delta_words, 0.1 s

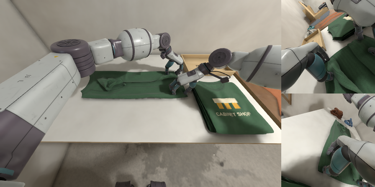R 246 472 382, -1 100 1, -100 -1 4, 50, tips 21 21 153, 30 91 155, 6 91 154. L 237 471 566, 2 100 1, -100 2 -3, 48, tips 21 -22 153, 29 -92 155, 6 -91 154. Base. Head 0 52. Camera 495, 0 79 62, 100 0 0

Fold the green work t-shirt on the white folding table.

R left 2 down 7 tipleft 1 close 5t501500500i500495500m500495500 L left 3 down 6 away 1 tipaway 0 close 8t500496500i500505500m500505500 B500500500
